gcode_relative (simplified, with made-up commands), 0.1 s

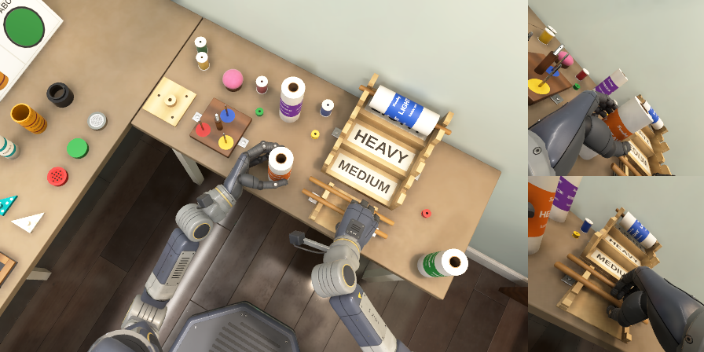R 568 -27 24, 26 0 -97, 97 0 26, 19, tips 15 29 124, 21 64 125, 4 64 125, -12 65 122, -27 67 109. L 578 173 88, 57 -82 0, -82 -57 0, 64, tips 15 -7 125, 21 -86 126, 4 -87 125, -12 -87 122, -28 -90 109. Base. Camera 316 65 1080, 22 12 -97, 50 -86 0

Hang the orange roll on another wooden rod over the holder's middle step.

T1 G91 G1 X0.0 Y0.0 Z0.0 A0.1 B0.3 C0.0 S20.0
T1 M100 (thumb) 1.0 0.4 -0.1
T2 G91 G1 X0.0 Y0.0 Z0.0 A0.0 B0.0 C0.0 S64.6
